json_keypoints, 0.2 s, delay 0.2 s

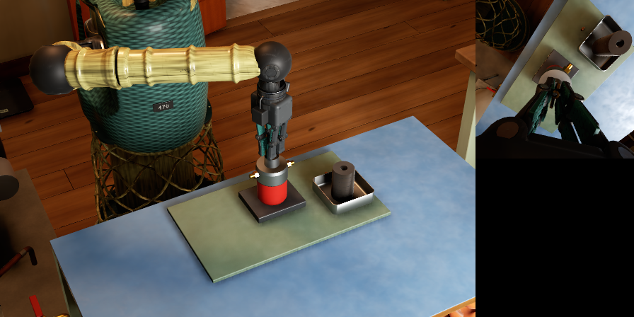R 716 146 1042, -1 0 -100, 88 48 -1, 13. Camera 2065 -344 2171, -74 22 -63, 31 95 -3
{"arm": {"points": [716.7, 145.7, 1161.9, 701.2, 137.7, 1042.0, 729.9, 153.5, 1041.7]}}

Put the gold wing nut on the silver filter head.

{"arm": {"points": [716.6, 145.3, 1160.2, 706.3, 140.6, 1040.3, 724.6, 149.9, 1040.1]}}
